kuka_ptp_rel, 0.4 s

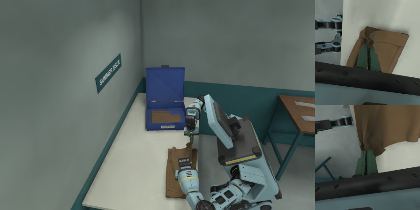R joints 139 47 -92 125 -66 93 -14, 372 -178 158, -15 0 -99, 99 5 -15, 2. L joints 130 51 -92 124 -78 92 165, 405 206 107, -9 0 -100, 100 2 -9, 4. Torso joints 342. Base. Camera 444 1058 1292, 14 -82 -55, -99 -17 1

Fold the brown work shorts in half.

R: PTP_REL {A1 -3.09, A2 0.95, A3 -1.86, A4 3.45, A5 -2.20, A6 -2.52, A7 1.47}
R: GRIP(1.9)
L: PTP_REL {A1 -1.83, A2 0.29, A3 -0.80, A4 0.23, A5 -0.76, A6 -1.09, A7 -0.22}
L: GRIP(1.4)
